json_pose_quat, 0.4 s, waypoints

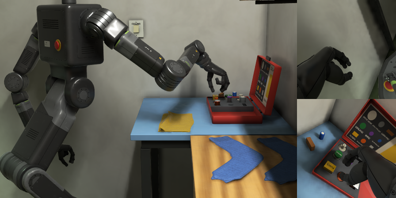R 565 -322 885, 7 4 -100, 80 -60 3, 26, tips 15 27 125, 24 67 125, 6 68 125, -10 40 64, -21 39 59. L 71 254 488, 28 5 -96, -95 -16 -28, 16, tips 15 -31 124, 23 -62 125, 7 -63 125, -10 -40 66, -21 -39 59. Base. Camera -881 -1613 1274, 61 76 -22, 78 -63 -2
{"right": {"position": [0.565, -0.322, 0.885], "rotation": [0.002, -0.895, -0.445, -0.039], "gripper": 0.026, "thumb": [0.015, 0.027, 0.125], "index": [0.024, 0.067, 0.125], "middle": [0.006, 0.068, 0.125], "ring": [-0.010, 0.040, 0.064], "little": [-0.021, 0.039, 0.059]}, "left": {"position": [0.071, 0.254, 0.488], "rotation": [0.109, -0.757, 0.637, -0.091], "gripper": 0.016, "thumb": [0.015, -0.031, 0.124], "index": [0.023, -0.062, 0.125], "middle": [0.007, -0.063, 0.125], "ring": [-0.010, -0.040, 0.066], "little": [-0.021, -0.039, 0.059]}, "base": [0.000, 0.000, 0.000]}

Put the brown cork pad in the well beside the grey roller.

{"right": {"position": [0.654, -0.261, 0.887], "rotation": [0.050, -0.947, -0.265, -0.174], "gripper": 0.025, "index": [0.024, 0.066, 0.125], "ring": [-0.010, 0.040, 0.066], "little": [-0.021, 0.040, 0.059]}, "left": {"gripper": 0.017, "thumb": [0.015, -0.031, 0.125], "middle": [0.006, -0.063, 0.126], "ring": [-0.010, -0.040, 0.065], "little": [-0.022, -0.039, 0.060]}}
